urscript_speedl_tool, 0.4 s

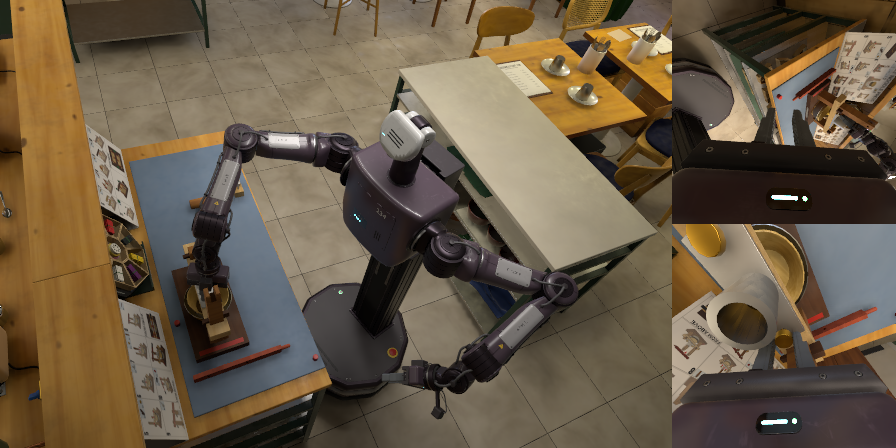R -207 1290 680, -1 98 -20, 100 0 -3, 25. L 322 1280 456, -70 69 19, -72 -68 -13, 23. Base. Camera 1490, 11 79 61, 99 -13 0

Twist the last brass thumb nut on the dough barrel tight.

speedl(in_tool([-0.001, 0.000, 0.000, 0.16, -0.01, 0.84]), a=5) # right
rq_move(163) # right
speedl(in_tool([0.000, 0.000, 0.000, 0.00, 0.00, 0.00]), a=5) # left
rq_move(201) # left
set_base([0.000, 0.000, 0.000])
